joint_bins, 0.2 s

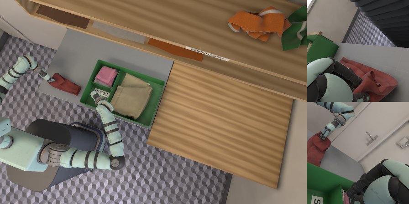R joints 25 87 -9 122 123 -50 -12, 457 -245 973, 17 26 -95, 52 80 31, 0, tips 10 36 102, 18 41 105, 3 42 105. L joints 49 41 -24 98 124 -118 -28, 479 159 844, 12 4 -99, 39 92 8, 2, tips 13 -33 103, 18 -47 105, 3 -47 104. Torso joints 190. Base. Camera 322 -680 2073, 19 7 -98, 34 -94 0

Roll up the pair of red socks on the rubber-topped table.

128 128 128 128 128 128 128 0 128 128 128 128 128 128 128 128 128 134 132 117 140 112 127 148 0 128 128 128 128 128 128 128 128 128 128 128 128 128
